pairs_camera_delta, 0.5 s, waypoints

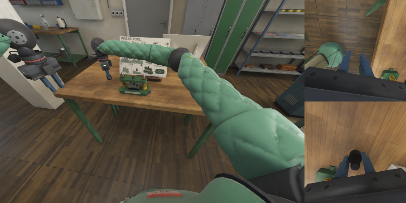R -330 -193 769, -1 72 69, -38 -64 67, 34. L -448 -66 477, -1 73 69, 31 -65 69, 26. Camera 1314, 1 -73 -69

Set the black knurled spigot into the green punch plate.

R: position x=+108 y=-35 z=-44 rotation rx=+0.0 ry=-29.8 rz=-28.8 grip=-10 | L: position x=-1 y=+0 z=+0 rotation rx=-0.2 ry=-0.1 rz=+0.1
